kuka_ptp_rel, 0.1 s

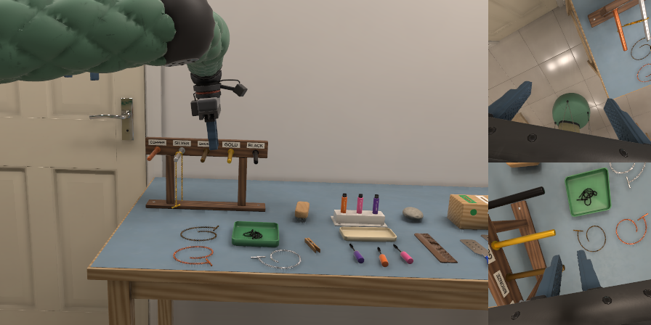R joints 99 19 -106 64 -84 80 -85, 1012 -87 225, 10 -7 -99, -78 -63 -4, 24. L joints 103 42 -90 93 99 -98 52, 834 217 386, 0 0 -100, 0 -100 0, 110. Torso joints 684. Camera 113 -917 469, 76 61 -23, 63 -77 3

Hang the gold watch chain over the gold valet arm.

R: PTP_REL {A1 0.60, A2 -2.09, A3 -0.87, A4 -0.97, A5 0.60, A6 -0.25, A7 0.90}
L: PTP_REL {A1 0.15, A2 -0.06, A3 0.06, A4 -0.08, A5 0.10, A6 -0.16, A7 0.00}
SET_torso({t1 -2.4})
